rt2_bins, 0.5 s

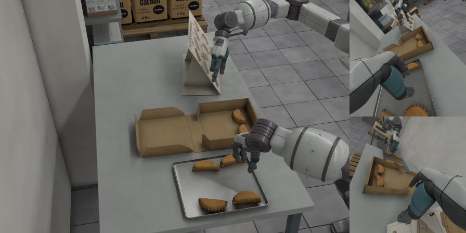R 712 -363 144, 13 19 -97, 53 82 23, 67, tips 21 -1 153, 22 118 154, 9 54 93. L 749 194 104, 1 0 -100, -22 98 -1, 44, tips 22 -26 153, 30 -90 155, 6 -90 155. Base. Camera 1153 1310 1195, -11 -79 -60, -98 17 -5

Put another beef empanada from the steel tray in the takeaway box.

0 128 128 128 128 128 128 111 128 128 128 128 128 128 128 128 128 144 184 128 128 126 60 161 128 128 128 128 128 128 128 128 128 128 128 128
